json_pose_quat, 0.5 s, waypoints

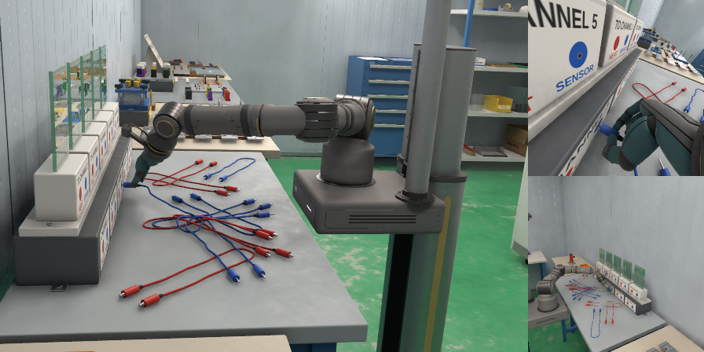R 586 34 33, 43 11 -90, -3 -99 -14, 2, tips 14 28 91, 15 47 92, 5 38 53. Base. Camera 496 1406 439, -15 -95 -26, -99 15 5
{"arm": {"position": [0.586, 0.034, 0.033], "rotation": [0.063, -0.973, 0.031, -0.218], "gripper": 0.002, "thumb": [0.014, 0.028, 0.091], "index": [0.015, 0.047, 0.092], "middle": [0.005, 0.038, 0.053]}, "base": [0.000, 0.000, 0.000]}

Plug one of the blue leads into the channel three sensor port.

{"arm": {"position": [0.598, 0.035, 0.035], "rotation": [-0.004, -0.975, 0.017, -0.222], "gripper": 0.000, "thumb": [0.019, 0.047, 0.079], "index": [0.020, 0.029, 0.078]}}
